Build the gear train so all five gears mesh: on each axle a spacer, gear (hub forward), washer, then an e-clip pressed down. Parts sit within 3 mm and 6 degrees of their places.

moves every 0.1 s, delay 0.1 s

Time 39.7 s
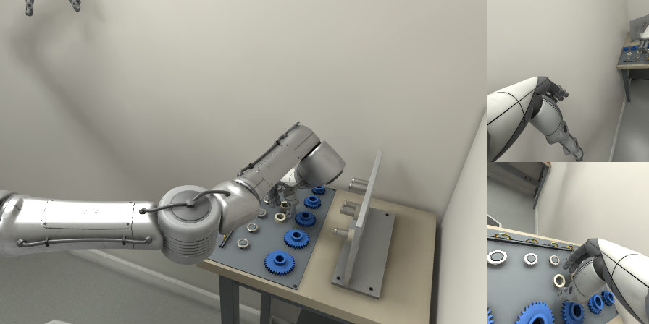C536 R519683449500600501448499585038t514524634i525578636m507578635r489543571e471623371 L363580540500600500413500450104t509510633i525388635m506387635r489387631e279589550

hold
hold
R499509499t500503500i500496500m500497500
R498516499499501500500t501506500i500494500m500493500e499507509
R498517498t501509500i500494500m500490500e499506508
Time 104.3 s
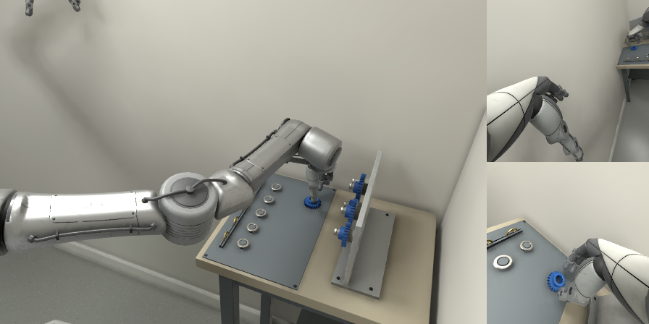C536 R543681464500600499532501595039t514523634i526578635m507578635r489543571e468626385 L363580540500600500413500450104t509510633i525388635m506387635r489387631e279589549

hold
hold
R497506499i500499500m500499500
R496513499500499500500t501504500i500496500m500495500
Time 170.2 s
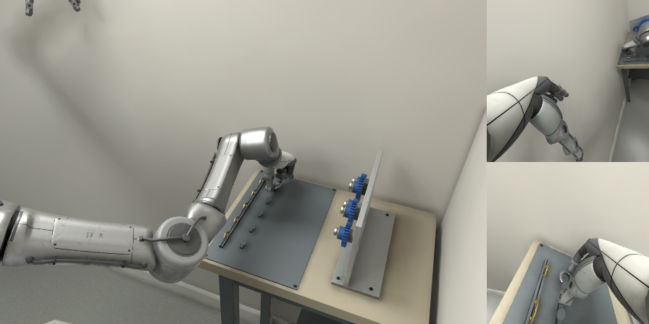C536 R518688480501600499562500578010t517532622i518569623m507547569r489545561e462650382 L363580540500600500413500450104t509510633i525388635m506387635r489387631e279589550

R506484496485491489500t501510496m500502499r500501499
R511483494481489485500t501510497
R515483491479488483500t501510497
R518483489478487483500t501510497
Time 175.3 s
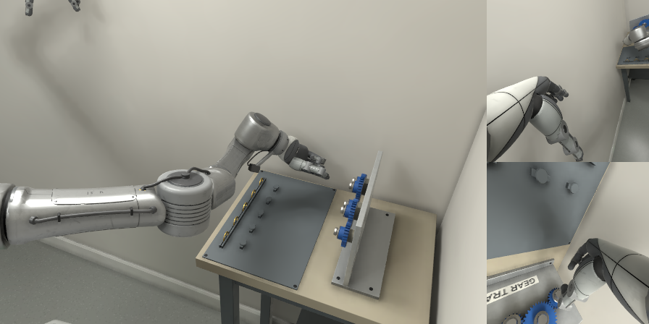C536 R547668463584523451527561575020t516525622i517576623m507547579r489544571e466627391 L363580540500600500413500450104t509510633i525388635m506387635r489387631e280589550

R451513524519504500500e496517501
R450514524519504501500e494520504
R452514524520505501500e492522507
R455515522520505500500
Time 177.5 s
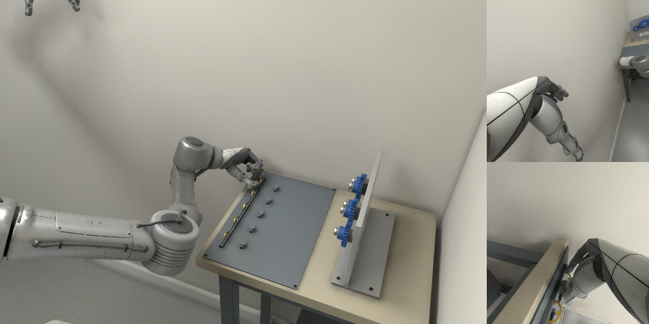C536 R507689485577554467540500592009t517532622i518569624m507547580r489544571e457654391 L363580540500600500413500450104t509510633i525388635m506387635r489387631e279589550

Rm500500497r500500497
Rm500500497r500501498
Rr500501498
R500499498
R500498498
R501496498
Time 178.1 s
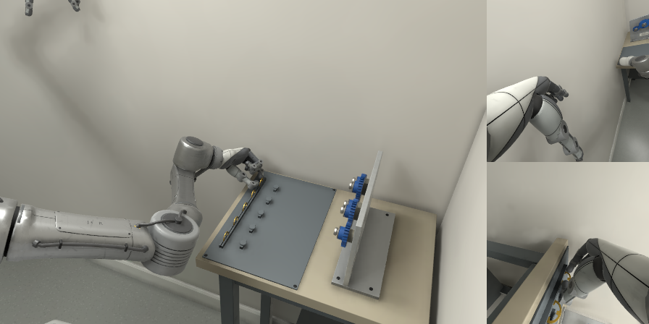C536 R507689485577554467540500592009t517532622i518568624m507547575r489545566e457654391 L363580540500600500413500450104t509510633i525388635m506387635r489387631e279589550

R501493498
R500490498
R500489498500500501500t500504499i500497499
R500490498501500503500t500504499i500497499m500501499r500500499
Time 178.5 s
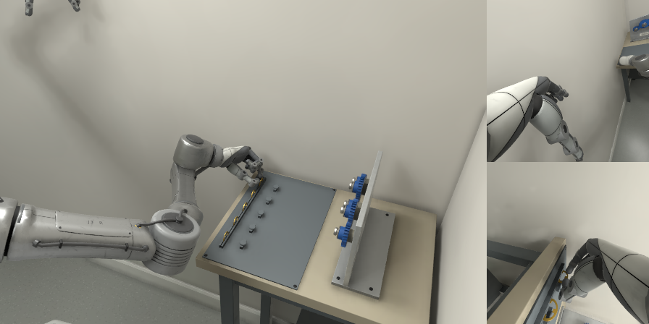C536 R507687485577554467540500592003t517536622i519563622m507547575r489545566e457654391 L363580540500600500413500450104t509510633i525388635m506387635r489387631e279589550

R501491497502500505500t500505499i501496499m500501498r500500498
R504492494504500507500t499498501i499503502m500500506r500499505e505494494
R503495495503500506500i499504502e505493495
R502497496r500499505e502496499
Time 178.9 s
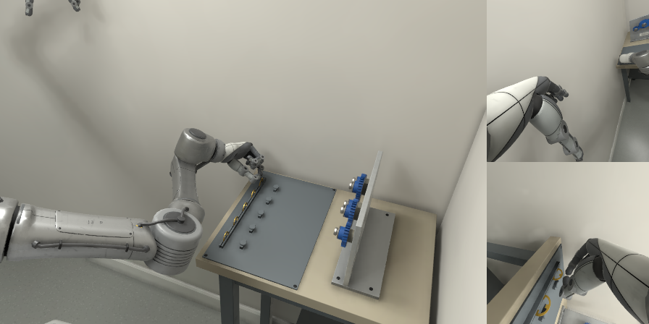C536 R507684484574560468540500592000t518540621i519561622m507547575r489544566e459652389 L363580540500600500413500450104t509510633i525388635m506387635r489387631e279589550

Rr500500502
hold
hold
R498500500499500498500t500497500i500503500
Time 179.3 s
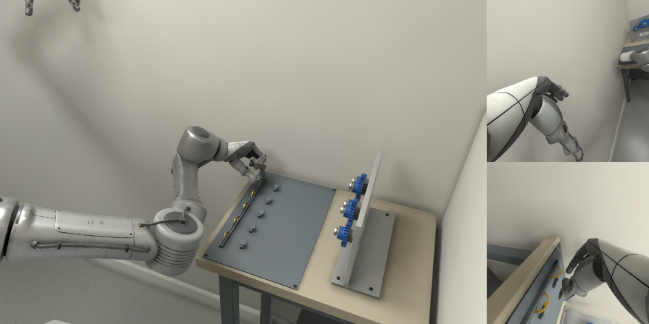C536 R508683484572562469540500592003t517537622i518565624m507547580r489543571e460651389 L363580540500600500413500450104t509510633i525388635m506387635r489387631e280589550

R496501502498500495500t499494500i499506500
R494503503498500494500t499491500i499509500
R494504503498500494500t499491500i499508500
hold
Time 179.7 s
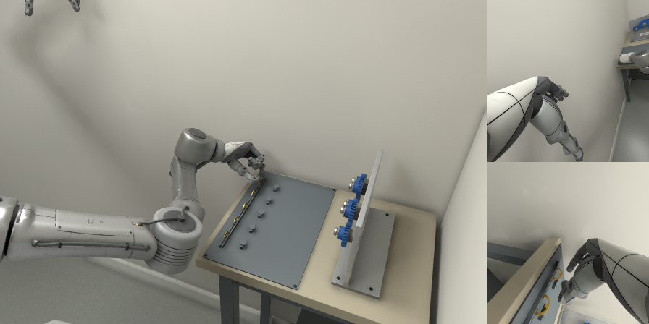C536 R507684485575558467540500592012t516531622i518571624m507547580r489544571e459651390 L363580540500600500413500450104t509510633i525388635m506387635r489387631e280589550

hold
R500499499
hold
R500500499t500502500i500498500
R501505498t501505500i501495500
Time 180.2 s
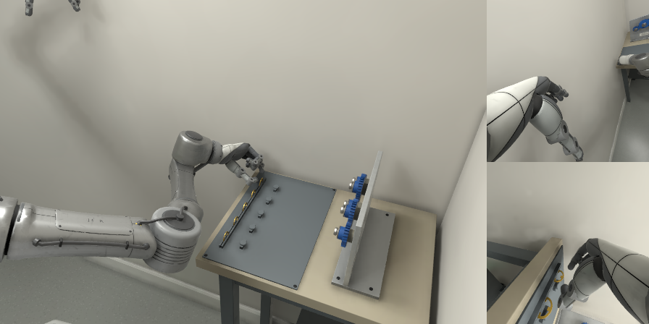C536 R506685485577555467540500592021t516525622i517576624m507547580r489544571e458652391 L363580540500600500413500450104t509510633i525388635m506387635r489387631e280589550

R502510497500501500500t501508500i501492500
R501511498t501509500i500495500
R500507499t500504500i500495500
R500503499i500498500
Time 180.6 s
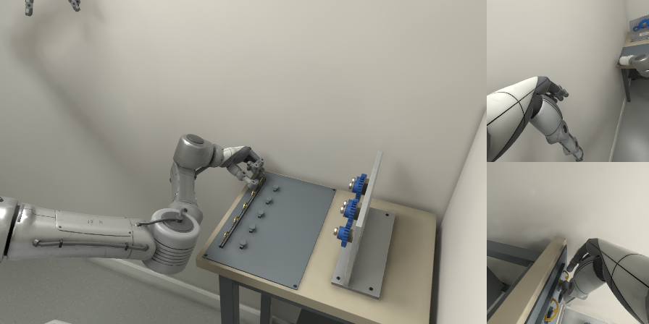C536 R507688485576555466541500591009t517533622i518569624m507547580r489544571e457654392 L363580540500600500413500450104t509510633i525388635m506387635r489387631e280589550

R500501498t500503499i501496498m500500499r500500499
Rt500505499i501495498m500500497r500500497
Ri501494498m500500497
Rm500500497r500500497
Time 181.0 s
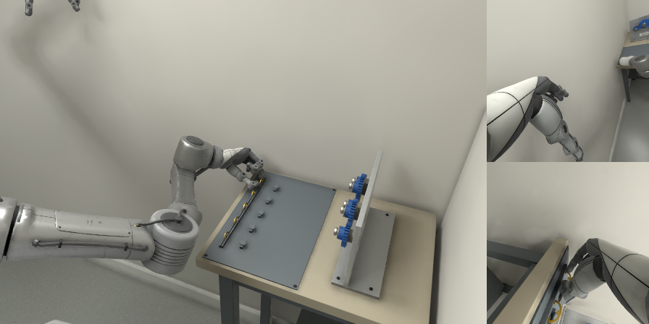C536 R507689485576555466541500591009t517533622i518569624m507547579r489544570e457654392 L363580540500600500413500450104t509510633i525388635m506387635r489387631e280589550

Rm500500497r500501497
hold
hold
hold
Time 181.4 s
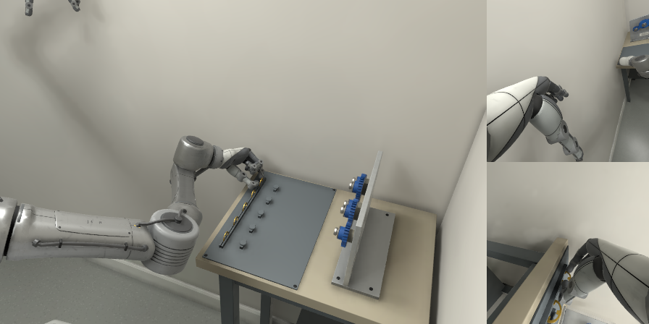C536 R507689485576555466541500591009t517533622i518569624m507547574r489545566e457654392 L363580540500600500413500450104t509510633i525388635m506387635r489387631e280589550

R501499498
R501498498
R500496498
R500493498
R500491498
R500490498t501507498i501493497m500500499r500500499
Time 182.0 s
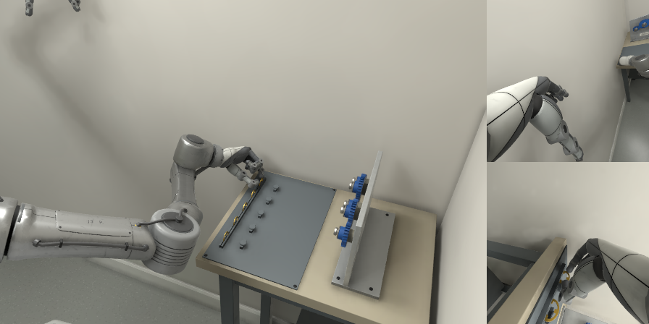C536 R507687485576555466541500591006t517535622i518567624m507547574r489545566e457654392 L363580540500600500413500450104t509510633i525388635m506387635r489387631e280589550

Rt500504499
Rt500504499i501497499m500501499
Rt499497501i499503502m500500506r500499506
hold
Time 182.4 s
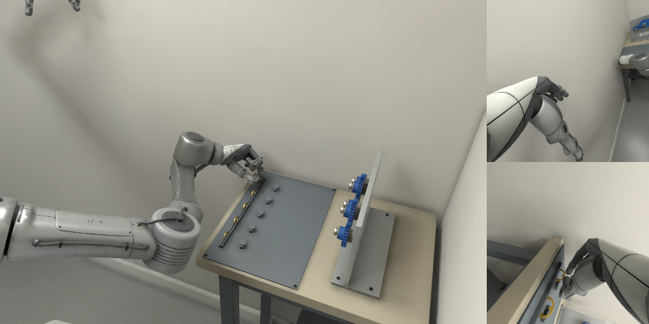C536 R507685485576555466541500591000t518540621i519561621m507547573r489544565e458653391 L363580540500600500413500450104t509510633i525388635m506387635r489387631e280589550

R499498499m499500505
Rt500499501
R500499498t500497500i500503500m500500501
R500500498501497502500t499494500i499506500
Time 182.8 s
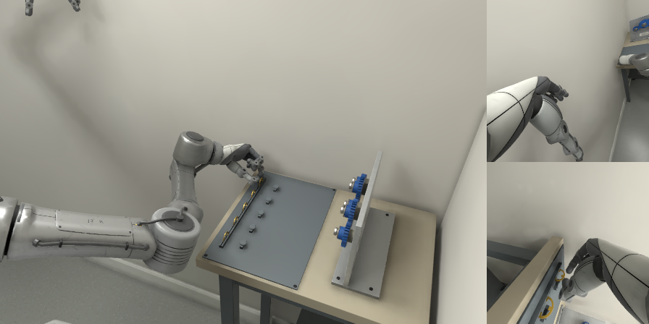C536 R507685485576555466541500591004t517536622i518565624m506547580r489544571e458653391 L363580540500600500413500450104t509510633i525388635m506387635r489387631e280589550

R500501497502496503500t499491500i499509500
Rt499492500
R499502497501499501500
R499503499
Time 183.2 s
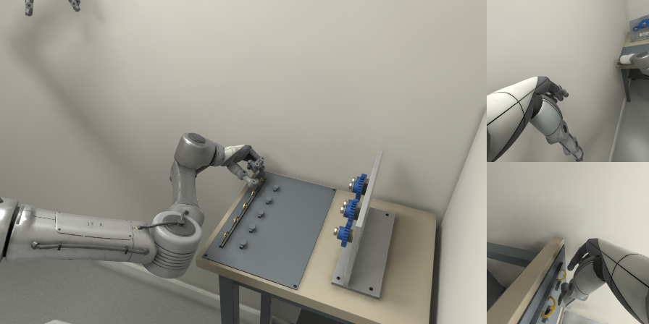C536 R507686485576557470537500593018t516527622i517575624m507547580r489544571e458653389 L363580539500600500413500450104t509510633i525388635m506387635r489387631e280589550

R499505498
R499504498
R499503497
hold
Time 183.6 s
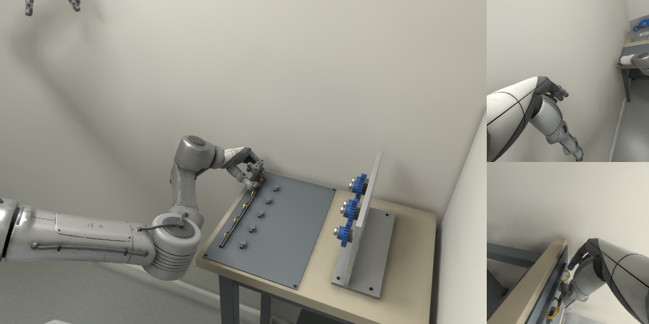C536 R507688484576558470537499593019t516526622i517575624m507547580r489544571e458654388 L363580540500600500413500450104t509510633i525388635m506387635r489387631e280589550

hold
hold
R500500501499500500500t500502500i500498500
R501501502t501506500i501494500
Rt501509500i500495500
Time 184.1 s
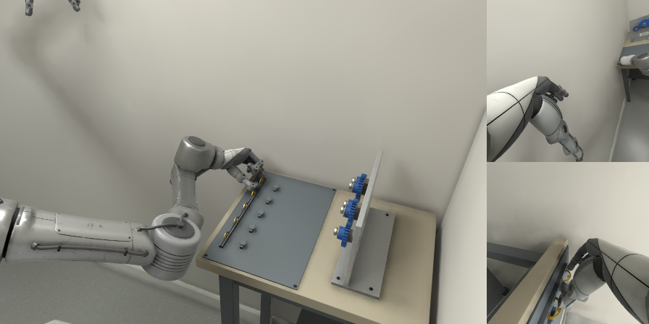C536 R507689485576558470537500593017t516527622i517574624m507547580r489544571e458654388 L363580540500600500413500450104t509510633i525388635m506387635r489387631e280589550

R500500500t501504500i501495500
Rt501504500i501495500
Rt500501500i500499500
Rt500506498i500495497m500500498r500500498
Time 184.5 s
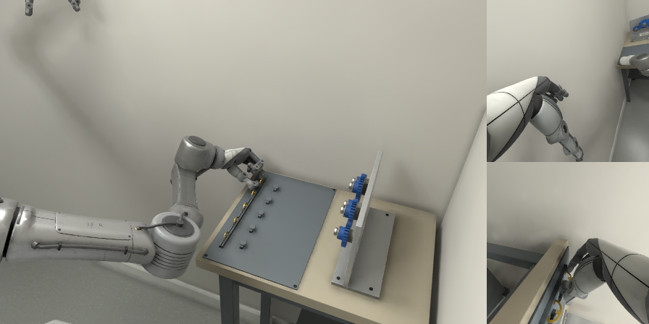C536 R507689485576558470537500593010t517532622i518569624m507547580r489544571e457654389 L363580540500600500413500450104t509510633i525388635m506387635r489387631e280589550

Rt501507498i501494497m500500496r500500497
R500499498t501509498i502492497r500500497
Rt501506499i501495498m500500497r500500497
Rm500500497r500500497
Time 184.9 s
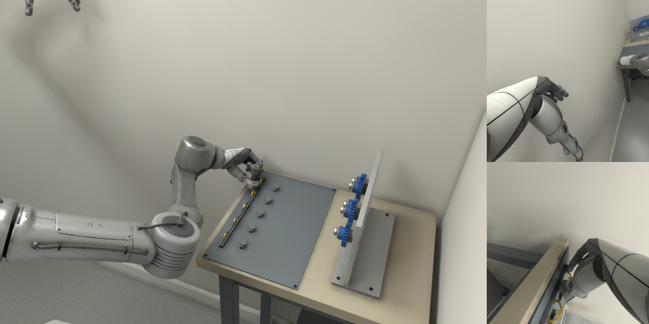C536 R507689485576558470537500593009t517533622i518570624m507547576r489544568e457654389 L363580540500600500413500450104t509510633i525388635m506387635r489387631e280589550

Ri501494498m500500497r500500497
Ri501494498m500500497r500501497
R500498499
Rm500501497r500501498
R499496499
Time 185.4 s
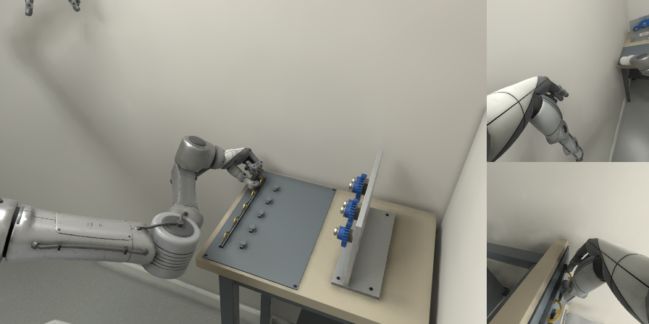C536 R507689485576558470537500593009t517533622i518570624m507547572r489545563e457654389 L363580540500600500413500450104t509510633i525388635m506387635r489387631e280589550

R499495499
R499494499
R500493499
R500492499
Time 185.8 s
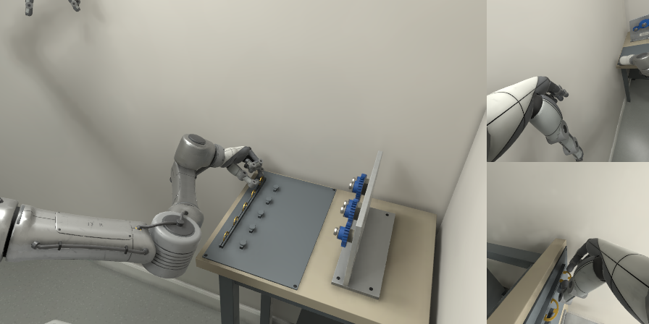C536 R507687485576558470537500593010t517533623i518570624m507548570r489545562e458654389 L363580540500600500413500450104t509510633i525388635m506387635r489387631e280589550

R499492499
R499495498
hold
hold
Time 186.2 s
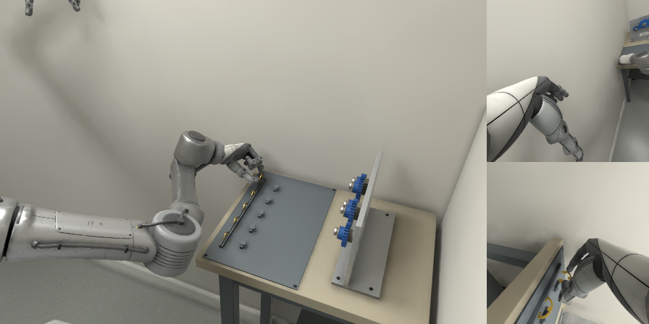C536 R507685485576558470537500593010t517533623i518570624m507548570r489545562e458653389 L363580540500600500413500450104t509510633i525388635m506387635r489387631e280589550

hold
R499497499
R500496499
R501494498501500503500
R502494496503500506500
R504493494504500508500
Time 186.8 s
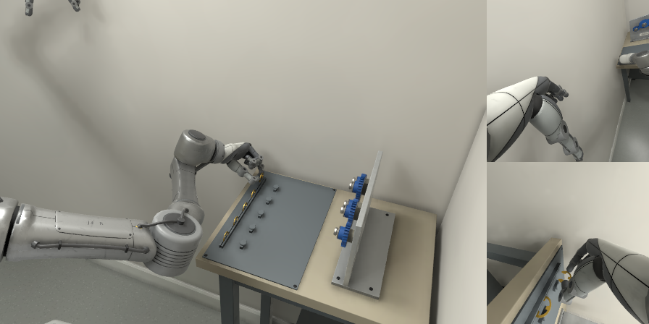C536 R507684485575559470537501593010t517533623i518570624m507548570r489545562e459652389 L363580540500600500413500450104t509510633i525388635m506387635r489387631e280589550

R506494492504500509500
R507494491504501510500
R508496490505501510500
R508497491505500510500
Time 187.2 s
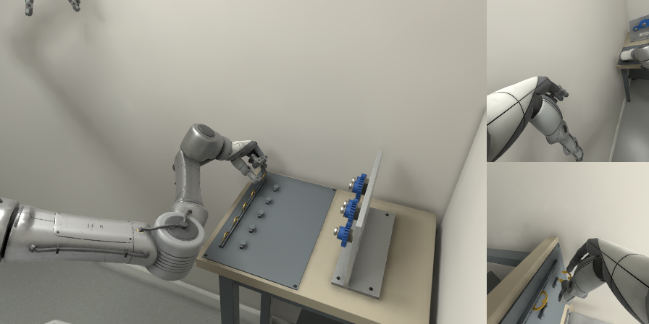C536 R509682483567569473537500593010t517533623i518570624m507548570r489545562e460651385 L363580540500600500413500450104t509510633i525388635m506387635r489387631e280589550

R509497490505500510500e506493489
R509497489504500511500
R510498489504500511500
R510499489505500510500
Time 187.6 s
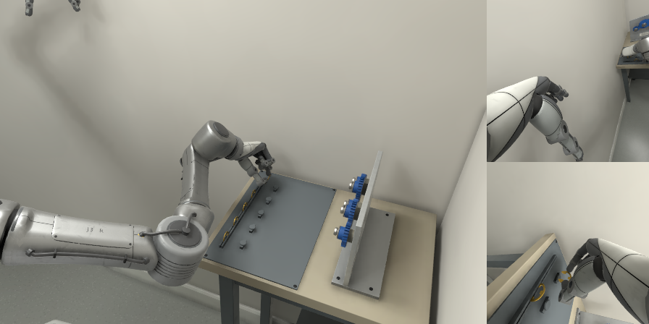C536 R512682479556580478538500593010t517533623i518570624m507548570r489545562e463648380 L363580540500600500413500450104t509510633i525388635m506387635r489387631e280589550

R510499488505501510500
R511499488504501510500
R511500488504500510500
R511501488504500510500
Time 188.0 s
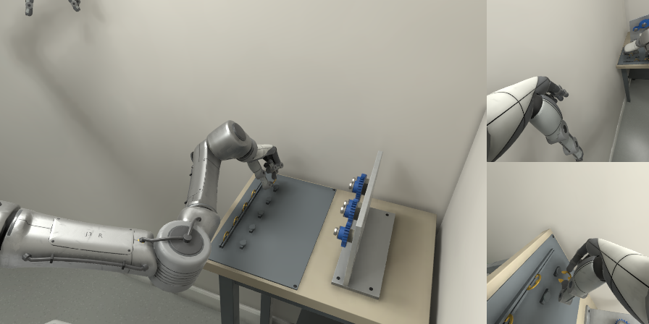C536 R516682476544588482538500592010t517533623i518570624m507548570r489545562e464647376 L363580540500600500413500450104t509510633i525388635m506387635r489387631e280589550

R511501487505500510500
R511502488505501510500
R511502487504501510500
R510502488504500510500
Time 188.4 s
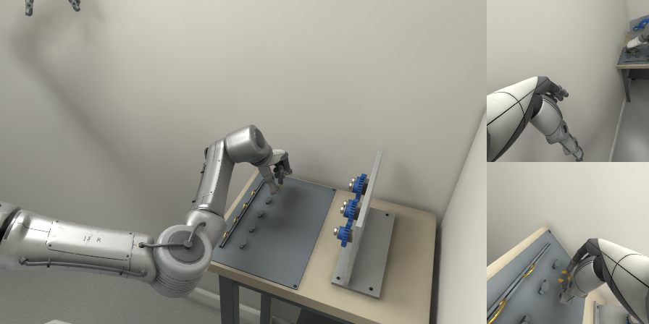C536 R520684471531594488539499592010t517533623i518570624m507548570r489545562e465646372 L363580540500600500413500450104t509510633i525388635m506387635r489387631e280589550

R510502489504500509500
R510503489504500510500
R510503489505501510500
R510502490505501510500t501506498r500501499
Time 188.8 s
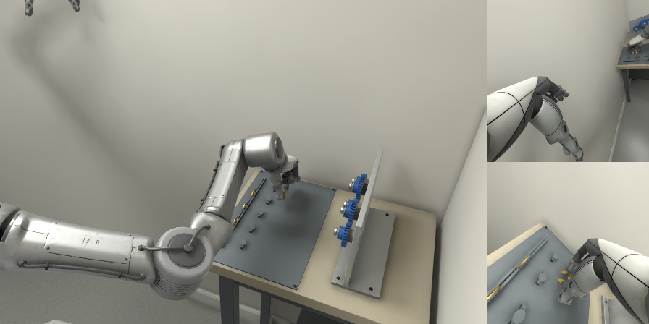C536 R524685467517598493539500592010t517533623i518570624m507548570r489545562e466645370 L363580540500600500413500450104t509510633i525388635m506387635r489387631e280589550

R509504490504500510500m500500499
R509504491504500510500
R508505491504500510500
R507505492504501509500t502507497i501493497
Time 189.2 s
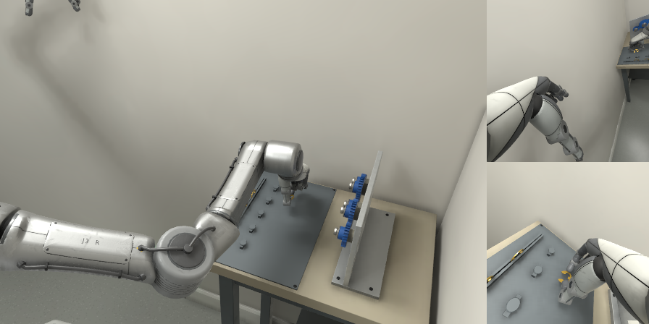C536 R527687464503600499539500592010t517533622i518570624m507548569r489546562e466643369 L363580540500600500413500450104t509510633i525388635m506387635r489387631e280589550

R506505493503501507500t502508497i501492497m500501499r500501499
R503504496503500505500t501505498i500494498
R501503498502500503500
R500501498501500502500m500500501r500499501
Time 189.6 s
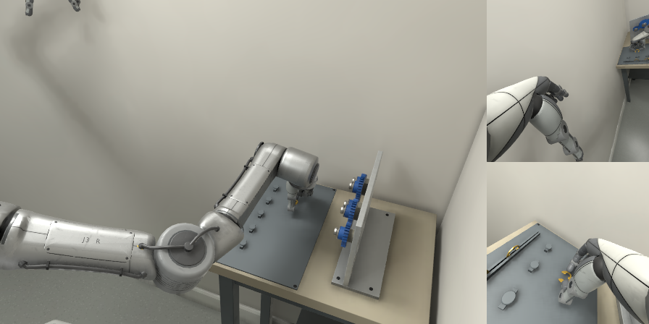C536 R529690462492600504540500592010t517533622i518570624m507549568r489547561e466643371 L363580540500600500413500450104t509510633i525388635m506387635r489387631e280589550

hold
hold
R499499499
hold
hold
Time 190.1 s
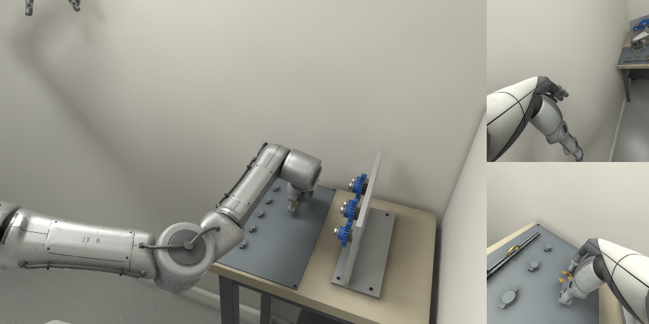C536 R529690462490599505540500592010t517533622i518570624m507549569r489546562e466643372 L363580540500600500413500450104t509510633i525388635m506387635r489387631e280589550

Rt501503500i501497499
R499500499t500499500i500499500
Ri500501500
R499500498500501500500
R499499498501505500500t500498500i500503500m500499502r500499501
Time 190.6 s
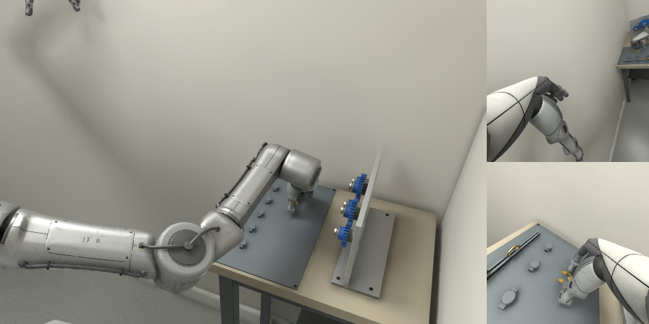C536 R529690462490599505540500592011t517532622i518569624m507549569r489546562e466643372 L363580540500600500413500450104t509510633i525388635m506387635r489387631e280589550

R498500499501511500500t499494500i499505499m500499505r500498505
R498500499502517500500t499493500i499506499m500499508r500498507
R497501499502521500500t499495500r500499506
R497500498502519500500i500501500m500500505r500500504
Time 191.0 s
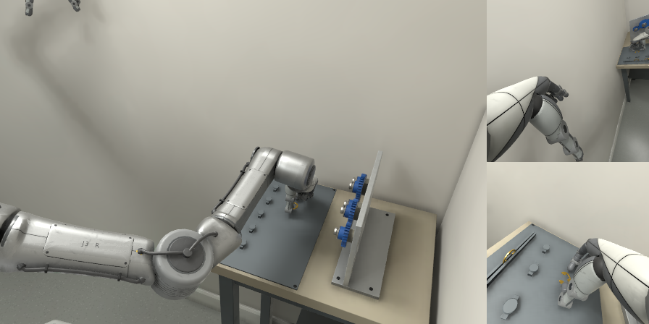C536 R529691462491599507552499585018t516527622i517575623m507547575r489544567e465646369 L363580540500600500413500450104t509510633i525388635m506387635r489387631e280589550

R497500499502515500500
R499500499501508500500r500500502
R499500499500503500500m500500501
hold
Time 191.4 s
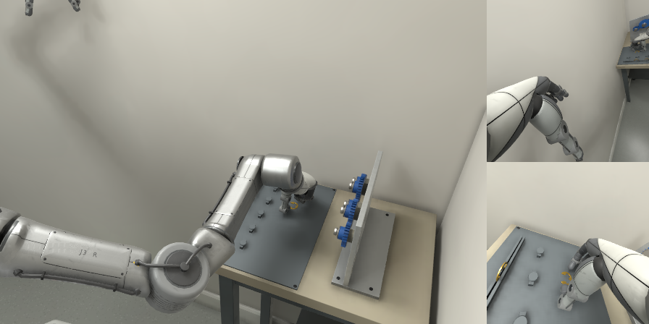C536 R528691462493599511569497572021t516525622i517576623m507547579r489544571e464650366 L363580540500600500413500450104t509510633i525388635m506387635r489387631e280589550

hold
R500502499t500502500i500499500
R500504499501500501500t501505500i501495500
R500504498t501508500i501492500
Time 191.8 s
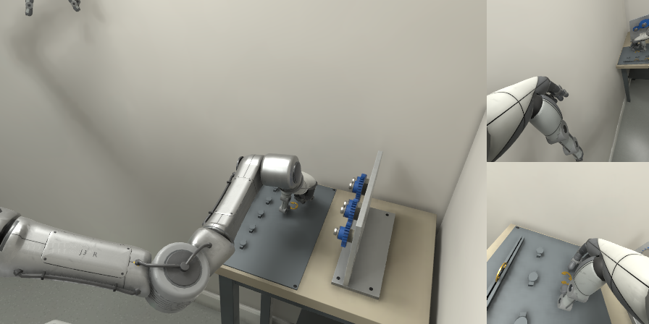C536 R528691462493599511569497572020t516525622i517576623m507547580r489543571e464650366 L363580540500600500413500450104t509510633i525388635m506387635r489387631e280589550

R500502498
Rt500503500i500498499r500500499
Rt501507499i501494498m500500497r500500497
Rt501510497i502490496
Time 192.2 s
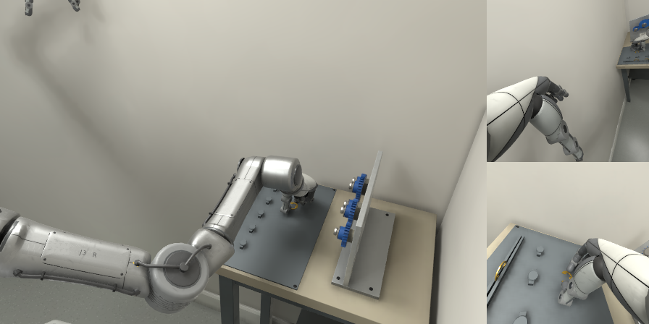C536 R528692462492599512570497572011t517532622i518570623m507547580r489543571e463651366 L363580540500600500413500450104t509510633i525388635m506387635r489387631e280589550

Rt501510497m500500496r500500497
Rt501511497i502489496m500500497r500500497
Rt501511497i501489496m500500497r500500497
Rt501511497m500500497r500500497
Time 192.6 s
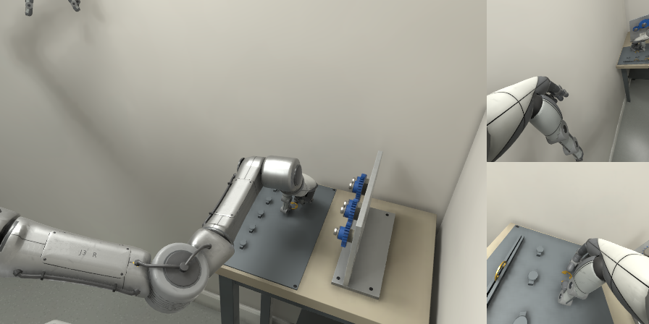C536 R528692462492599512570497572011t517532622i519569623m507547575r489544567e463651366 L363580540500600500413500450104t509510633i525388635m506387635r489387631e280589550

R500499499
R500497499t501511497m500500497r500501497
R500494499
R499490499500500499500t500507498i501492497m500500497r500501497e503493500
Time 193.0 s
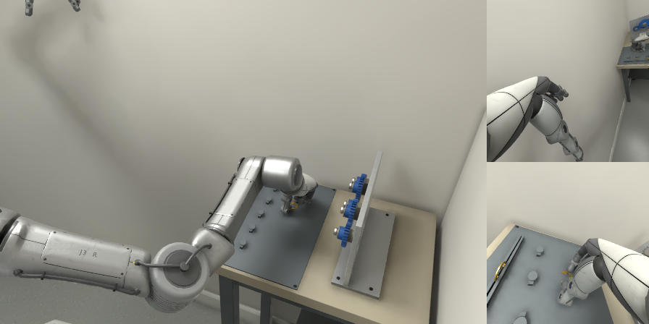C536 R529692462492599511570498572011t517532622i518569624m507547572r489544564e463651367 L363580540500600500413500450104t509510633i525388635m506387635r489387631e280589550

R499489499498500496500t500504499i501495498m500501497r500501498
R500489499496500492500m500501498r500502499
R501489499495500488500
R503488499494500486500t500505499m500500501r500500501
